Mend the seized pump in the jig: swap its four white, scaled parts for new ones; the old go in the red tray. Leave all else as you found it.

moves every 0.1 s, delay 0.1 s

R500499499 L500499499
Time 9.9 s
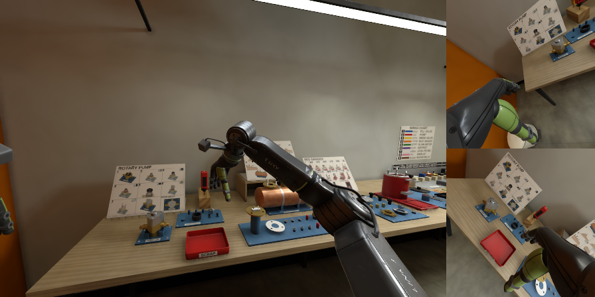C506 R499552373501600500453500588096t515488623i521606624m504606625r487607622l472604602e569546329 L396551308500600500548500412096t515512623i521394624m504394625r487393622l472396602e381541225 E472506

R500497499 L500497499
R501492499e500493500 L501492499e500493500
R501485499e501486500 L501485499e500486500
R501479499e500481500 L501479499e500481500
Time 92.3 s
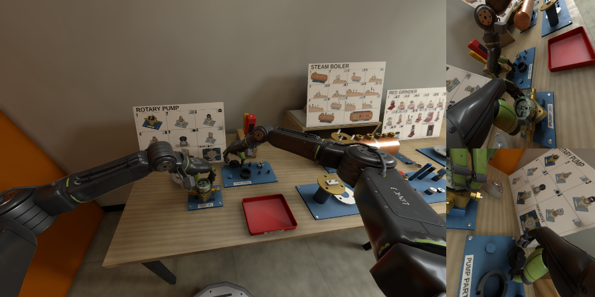C541 R515628375500600502411499546055t515512624i523581625m507582625r490540566l479540559e588568311 L484616335500600501424500435045t515485624i524425625m506425625r490459558l479461553e398575283 E492540

R504473497500506500500t500505500i500495500m500495500 L500480499
R511473493500515500500t500501500i500499500m500499500 L500480499
R518478489500525500500t500505500i500497500m500497500r500500499l500500499 L503482498r500499499l500499499e501489504
R521485490500529500500t500502500i500499500m500498500r500501500l501500500 L518485494500498500500e511490511
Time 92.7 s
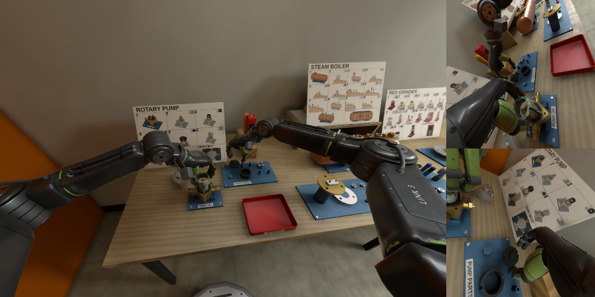C541 R520618372501600502423499564046t515516624i523577625m507577625r490540566l479539560e596560308 L484608335500600501424500435045t515485624i524425625m506425625r490458557l478460552e398571285 E492540

R521492494500530500500t500504500i500497500m500497500r500500499 L535490489500496500500
R521497498499531501500t500499500i501500500m499500500r500500501 L547497486500494500500
R521500501499531501500t500499500m500501500 L553502484500493500500
R520502503500530500500t500499500i500501500m500501500 L556503483500493500500
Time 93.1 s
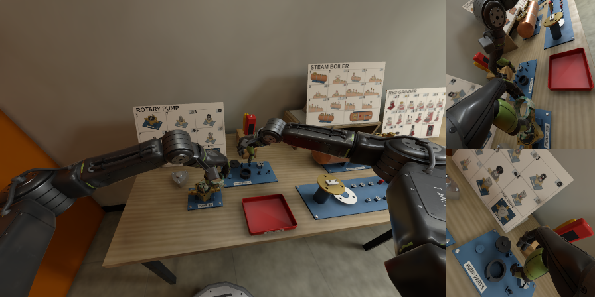C541 R529616371500600501460499592043t515518624i524575625m506575625r490540566l479539560e601558305 L503606330500600500430500429045t515485624i524425625m506425625r490458556l478459551e412570294 E492540

R519503503500529500500e497500502 L556503483500493500500
R519504504500530500500e494500504 L555503483501493500500
R519504505500530500500r500500499e494502504 L555504483501493500500
R519506505500530500500e492504506 L555504483500493500500e557491509
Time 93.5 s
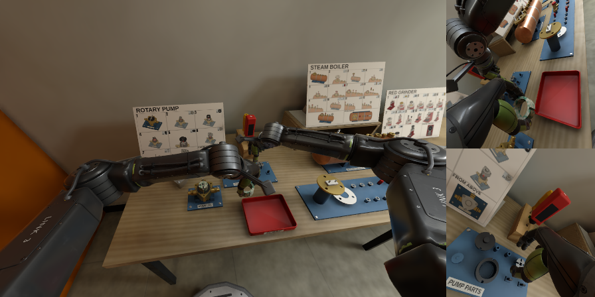C541 R538619374500600501505499600043t515518624i524576625m506576625r490540566l479539560e600559305 L529608323499600500438500422045t515485624i524425625m506425625r490458556l478459551e436571301 E492540

R519506505500530500500e490504506 L553506483500493499500e556487505
R517509504500528500500e489505507 L545514486501494499500e547497499
R515512503500524500500 L535523489501495500500e539513494
R509512502500515500500 L521531492500497500500e523524492
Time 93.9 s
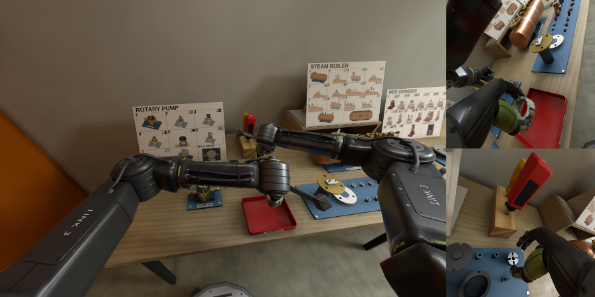C541 R546623376499600501545500589043t515518624i524576625m506576625r490540566l479539560e595560308 L549615317499600501446500416045t515485624i524425625m506425625r490458556l478459551e458570302 E492540

R503510500 L509534496e509524493
L502526498e502521494
R498500499 L499516498e500517495
R499499499500500500500 L499507499
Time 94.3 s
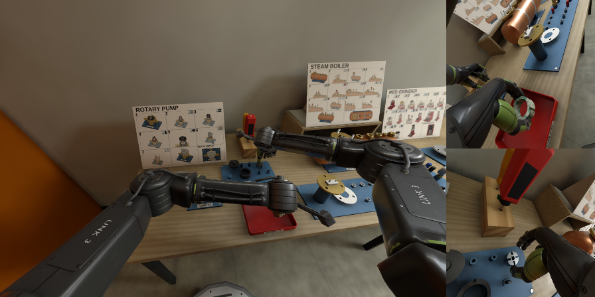C541 R547626376499600501550500587043t515518624i524576625m506576625r490540566l479539560e594562308 L552627316499600500446500416045t515485624i524425625m506425625r490458556l478459551e460579299 E492540

hold
L499499499t502486498r500499499l500499500
R499498499
hold
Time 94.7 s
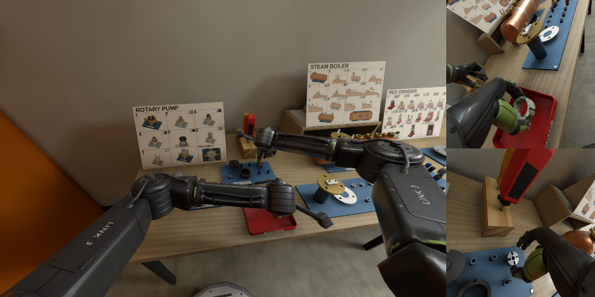C541 R547626377499600501550500587043t515518624i524576625m506576625r490540566l479539560e594562308 L552627316499600501446500416045t515485624i524425625m506425625r490457556l478458551e460580299 E492540

hold
R498498499
L498498499
hold
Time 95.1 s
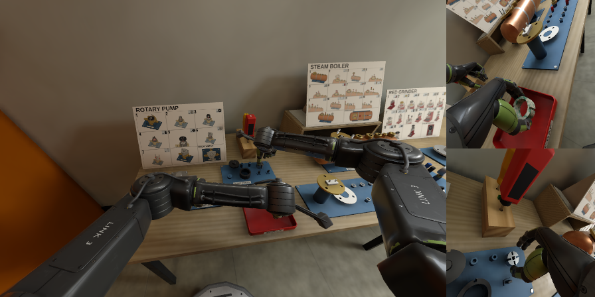C541 R547626377499600501550500587043t515518624i524576625m506576625r490540566l479539560e594562309 L551627316499600501446500416045t516485624i524425625m506425625r490457556l478458551e460580299 E492540

hold
hold
L500510498e501514495
L501521498501499499500e502524491
L501519498e502519492
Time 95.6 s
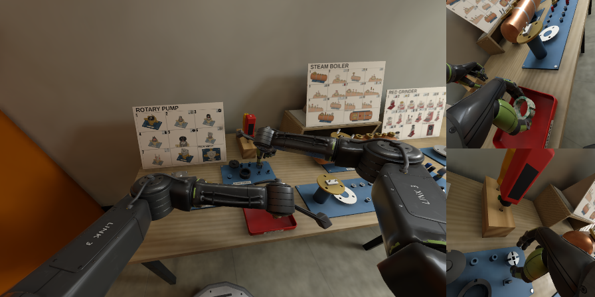C541 R547626377499600501550500587043t515518624i524576625m506576625r490540566l479539560e594562309 L551631316500600501446500416045t516485624i524425625m506425625r490457556l478458551e460585297 E492540

L499511498t500490499i500505499m500505499e501509496
Lt500497500i500502500m500502500e501504498
L499500499t500501500i500499500m500499500
Lt500503500i500497500m500497500
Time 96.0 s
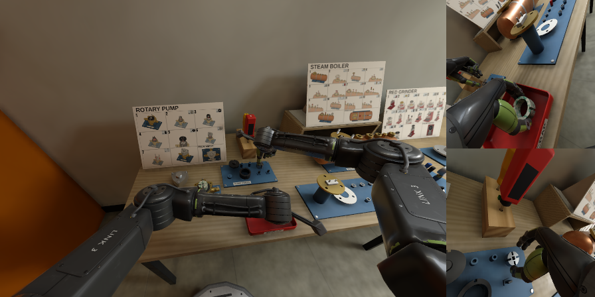C541 R547626377499600501550500587043t515518624i524576625m506576625r490540566l479539560e594562309 L552635315500600501447501415047t516486624i524424625m506424625r490457556l478458551e460588296 E492540

Lt500505500i500495500m500495500
Lt500506500i500492500m500492500r500502504l501502502
Lt500503500i500494500m500494500r500501504l500501503
Lt499500500m500497500r500502507l501502505
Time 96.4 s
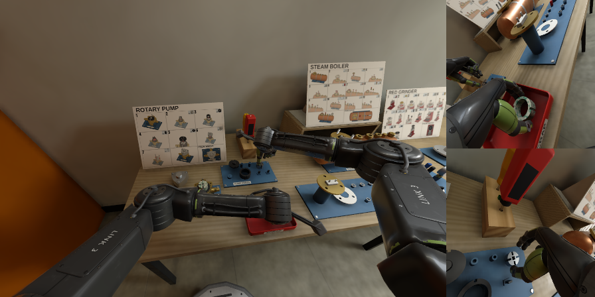C541 R547626377499600501550500587043t515518624i524576625m506576625r490540566l479539560e594562309 L552635315500600501447501415059t515491624i524417625m506417625r490458558l478459552e460588296 E492540

Lt500499500
Lr500500504l500500502
Lr500500502l500500502
Lr500500502
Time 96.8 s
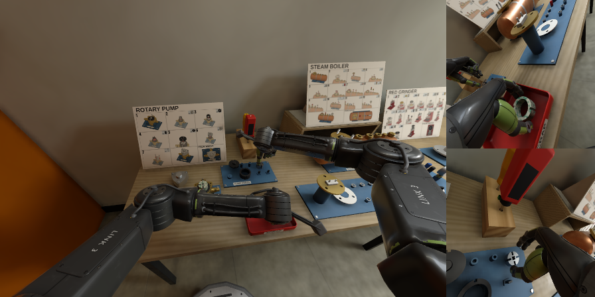C541 R547626377499600501550500587043t515518624i524576625m506576625r490540566l479539560e594562309 L552635315500600501447501415060t515491624i524416625m506416625r490459564l478460557e460588296 E492540

hold
L499498499r500500501l500500502
L499493499r500500501
L499485499t500495500i500505500m500505500l501500501
L498474500
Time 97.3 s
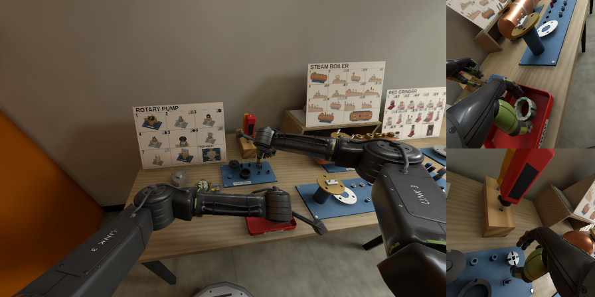C541 R547626377499600501550500587043t515518624i524576625m506576625r490540566l479539560e594562309 L552632315500600501447501415058t515490624i524417625m506417625r490460566l478461559e460587296 E492540

L493466501500501500500t500495500i500505500m500505500
L474468506500502500500t500496500i500505500m500505500
L455474512500503500500t500496500e456481511
L446480515500503500500i499502500m500502500e446481508
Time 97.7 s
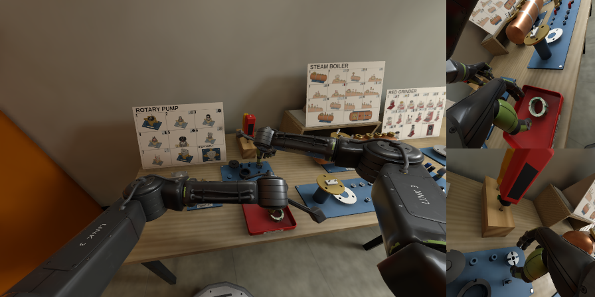C541 R547626377499600501550500587043t515518624i524576625m506576625r490540566l479539560e594562309 L541619319500600501445501417045t516484624i524424625m506424625r490460566l479461559e449580300 E492540

R498498499 L443484515500503500500i500501500e445487501
L443486515499504501500t500496500i500503500m500502500e443491495
L444487514499504501500t499499500i500501500m501500500e446490491
L445487515500503500500i500499500m500499500e448490487
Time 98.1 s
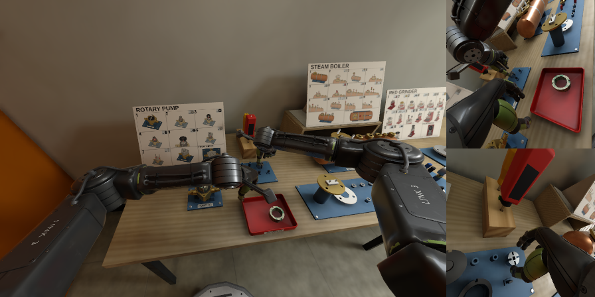C541 R547626377499600501550500587043t515518624i524576625m506576625r490540566l479539560e594562308 L516613326500600501440501420040t515481624i524426625m506425625r490460566l479461559e425575298 E492540

L444486515500503500500m500499500e450490483
L443486515499504500500t500501500e452490479
L445488514499504500500e459491478
L456497512e468496480
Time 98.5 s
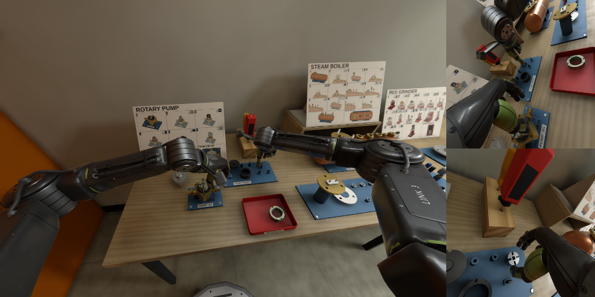C541 R547626377499600501550500587043t515518624i524576625m506576625r490540566l479539560e595562308 L492608333500600500436501423043t515482624i524424625m506424625r490460566l479461559e403570289 E492540

L469506508500501500500
L483510504
L494509501
L500505499
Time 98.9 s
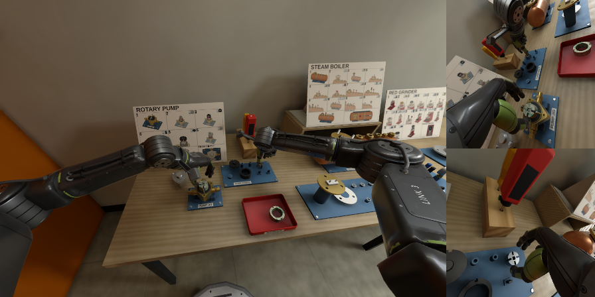C541 R547626377499600501550500587043t515518624i524576625m506576625r490540566l479539560e595562308 L483612335500600500435500424043t515482624i524424625m506424625r490460566l479461559e397572284 E492540

hold
hold
hold
L500506499
L500513499
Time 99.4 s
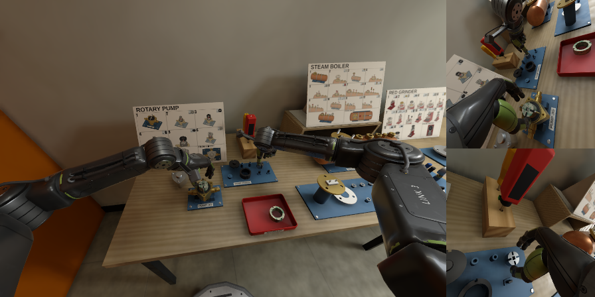C541 R547626377499600501550500587043t515518624i524576625m506576625r490540566l479539560e595562308 L483612335500600500435501424043t515482624i524424625m506424625r490460566l479461559e398573284 E492540

L500515499
L499513499
L499508499
hold
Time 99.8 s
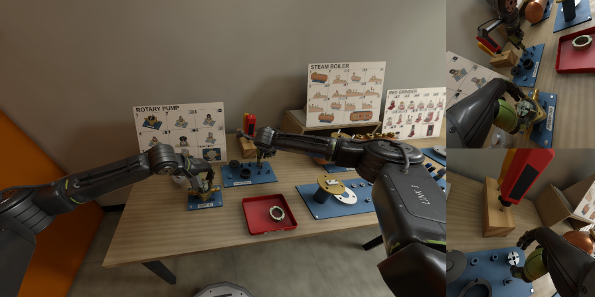C541 R547626377499600501550500587043t515518624i524576625m506576625r490540566l479539560e595562308 L483619335500600500435500424043t515482624i524424625m506424625r490460566l479461559e398576283 E492540

hold
Lt500495500i500505500m500505500
hold
Lt500495500i500505500m500505500
Lt500496500i500505500m500505500
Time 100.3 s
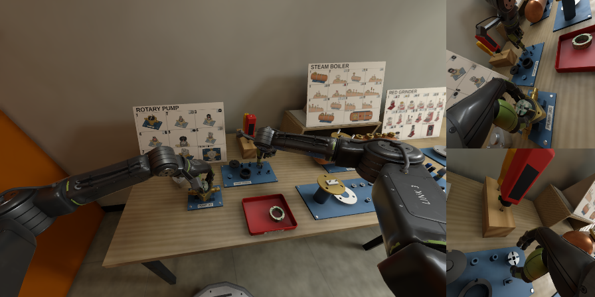C541 R547626377499600501550500587043t515518624i524576625m506576625r490540566l479539560e595562308 L483619335500600500435500424035t515478624i524428625m506428625r490460566l479461559e398576283 E492540

Lt500496500i500505500m500505500
Lt500496500i500505500m500505500
Lt500499500i500501500m500501500
L500499499t501493499i499503499m500502499r500500499
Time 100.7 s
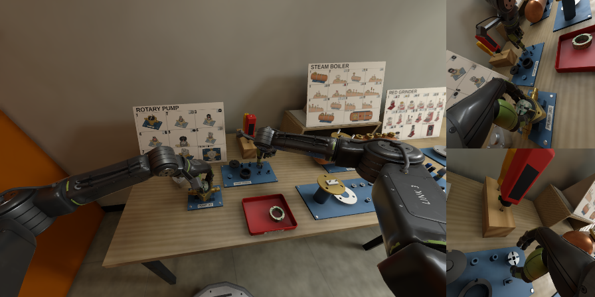C541 R547626377499600501550500587043t515518624i524576625m506576625r490540566l479539560e595562308 L483619335500600500435500424029t515476625i524433626m506433626r490460566l479461559e398576283 E492540

Lt501488497i499505498m500504498r500500497l500500497
Lt501486496i499506498m500506497
Lr500500497
Lt501486497i499507499m500507498r500500497l501499498
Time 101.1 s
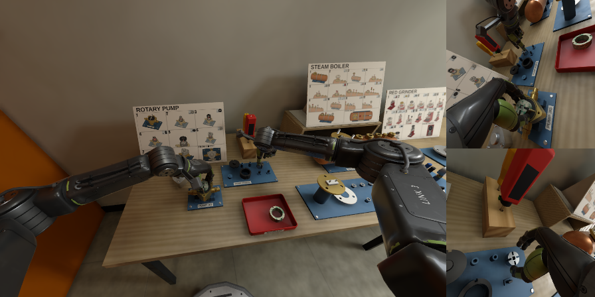C541 R547626377499600501550500587043t515518624i524576625m506576625r490540566l479539560e595562308 L483619335500600500435500424027t515475624i524433625m506433625r490460563l479461557e398576283 E492540

Ll501499498
Lr500500497l500499498
hold
L500498499i499507498r500499497l500500498
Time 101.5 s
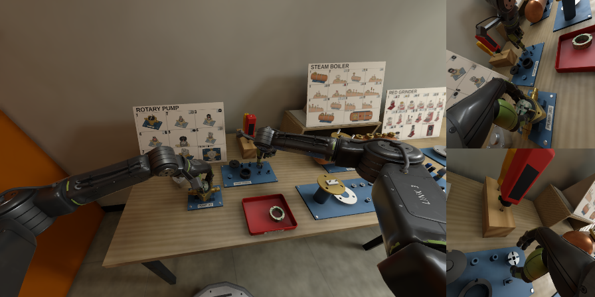C541 R547626377499600501550500587043t515518624i524576625m506576625r490540566l479539560e595562308 L483619335500600500435500424027t515475624i524433626m507433625r490460559l479459554e398576283 E492540

L500493499
L500488499r500499498l500499498
L500486499
L500485499r499499498l500499499
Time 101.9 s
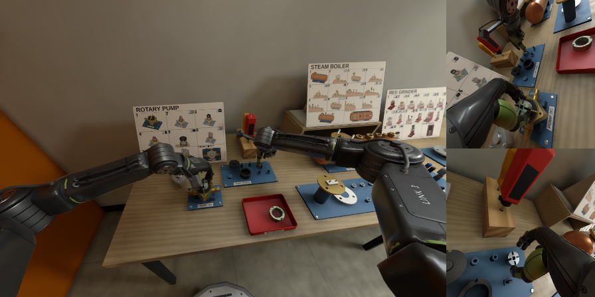C541 R547626377499600501550500587043t515518624i524576625m506576625r490540566l479539560e595562308 L483614335500600500435500424027t515475624i524433625m507433625r490459557l478458552e398574284 E492540

L500485499
L500486499
L499486499
L502486498
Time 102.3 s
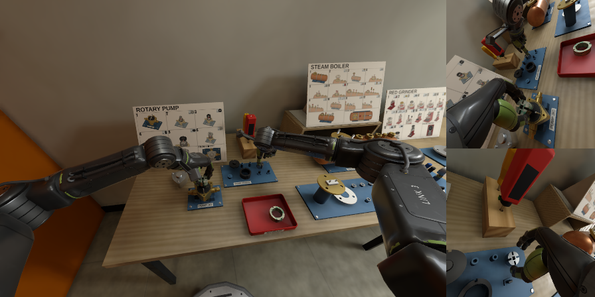C541 R547626377499600501550500587043t515518624i524576625m506576625r490540566l479539560e595562308 L483609335500600500435500424027t515475624i524433625m507433625r490458556l478458551e398571284 E492540

L517488493500498500500
L534491489500497501500
L547496485500497501500e536497524
L553501483500496500500e543499524
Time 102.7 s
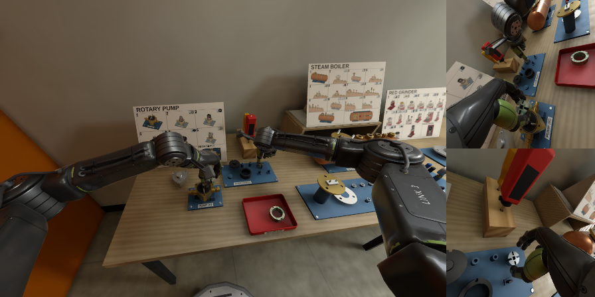C541 R547626377499600501550500587043t515518624i524576625m506576625r490540566l479539560e595562308 L497606331500600500438500421027t515475624i524433625m507433625r490458556l478458551e408570292 E492540

L554504483501496500500e548502522
L554503483501496500500
L554504482500496499500
L552506483500496499500
